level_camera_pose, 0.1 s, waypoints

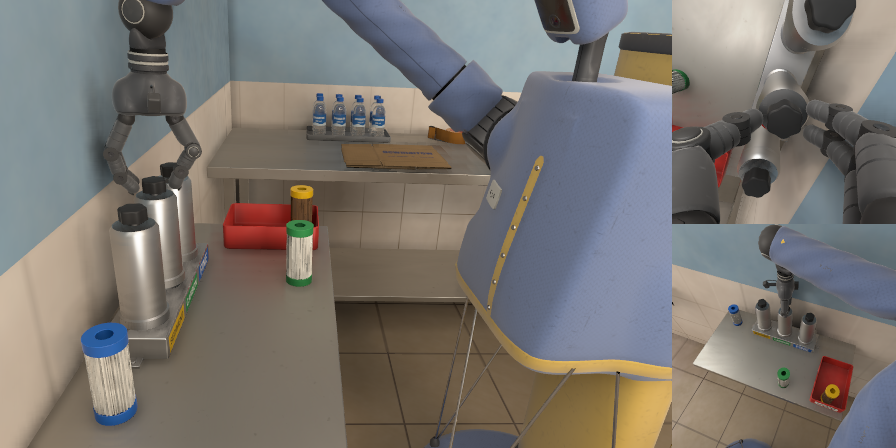R -298 270 813, -5 100 0, -94 -5 -34, 46, tips 0 -35 176, 15 34 178, -15 33 178. Base. Camera 511, 2 39 92, 100 -5 0
R426568453495600500406495466046t500500500i500500500m500500500 B500500500

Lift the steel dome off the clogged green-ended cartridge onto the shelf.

R425568453500600500401500485027t500509500i500492500m500492500
